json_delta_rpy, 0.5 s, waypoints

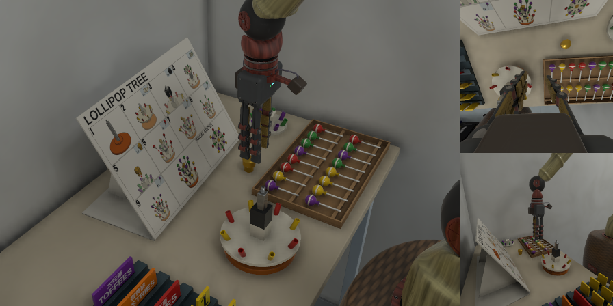R 511 -143 169, 0 0 -100, 16 -99 0, 44. Base. Camera -16 556 788, 53 -61 -59, -76 -65 0

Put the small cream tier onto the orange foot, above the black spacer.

{"arm": {"position": {"x": 53.1, "y": -59.9, "z": -47.9}, "rotation": {"roll": -0.5, "pitch": -0.5, "yaw": -0.1}}, "base": {"forward": -0.1, "left": 0.0, "turn_left": 0.0}}
